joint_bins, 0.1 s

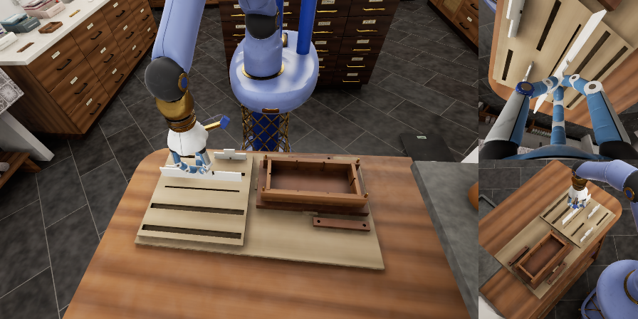R joints 17 34 1 95 -1 51 -15, 537 -136 136, 1 0 -100, 100 0 1, 7, tips 0 -9 147, 11 7 147, -10 7 146. Torso joints 580. Base. Camera 884 56 610, -62 -14 -77, -13 99 -8

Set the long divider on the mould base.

119 124 128 134 127 127 139 0 128 128 128 128 128 128 128 128 128 128 128 128 128
